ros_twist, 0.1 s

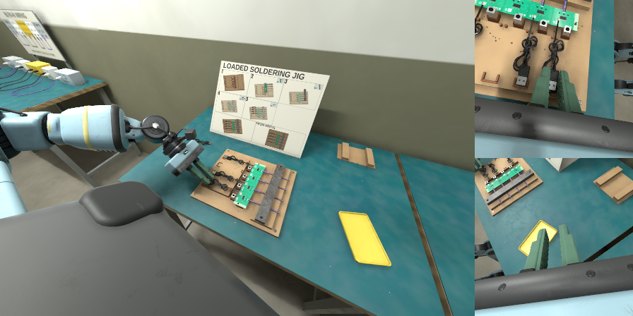R 579 -225 218, 20 74 -65, 97 -26 0, 17. L 400 307 42, 14 -72 -68, -98 -18 -1, 13. Base. Head 36 45. Camera 205 48 448, 57 41 -71, 59 -81 0

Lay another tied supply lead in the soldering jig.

right_twist: {linear: {x: 0.000, y: 0.000, z: 0.000}, angular: {x: 0.00, y: 0.00, z: 0.00}}
right_gripper: {position: 0.017}
left_twist: {linear: {x: 0.000, y: -0.001, z: -0.014}, angular: {x: 0.00, y: 0.00, z: 0.00}}
left_gripper: {position: 0.000}
cmd_vel: {linear: {x: 0.000, y: 0.000}, angular: {z: 0.00}}
head: {pan: 0.00, tilt: 0.00}
